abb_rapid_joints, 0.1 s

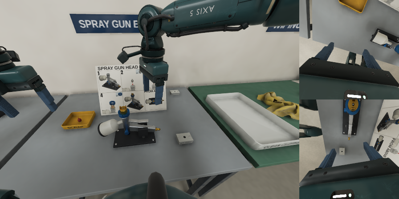R joints 132 7 -113 84 -46 82 126, 425 13 254, -1 0 -100, 88 47 0, 86. L joints 126 80 -93 118 -68 115 -120, 317 361 257, 0 -1 -100, 30 -96 0, 91. Torso joints 364. Base. Camera 116 5 456, 80 4 -60, 5 -100 0
T_ROB_R: MoveAbsJ [132.3,7.5,-113.3,84.2,-45.7,81.6,126.2], vmax, fine, tool0;
T_ROB_R: g_MoveTo 85.6;
T_ROB_L: MoveAbsJ [125.7,80.4,-92.5,118.4,-67.6,115.1,-119.8], vmax, fine, tool0;
T_ROB_L: g_MoveTo 90.6;
Set_torso [363.6];
Set_base [0.0,0.0,0.0];

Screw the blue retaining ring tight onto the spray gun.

T_ROB_R: MoveAbsJ [133.0,15.0,-115.0,88.7,-47.9,82.2,123.0], vmax, fine, tool0;
T_ROB_R: g_MoveTo 93.6;
Set_base [-0.2,-0.1,0.0];
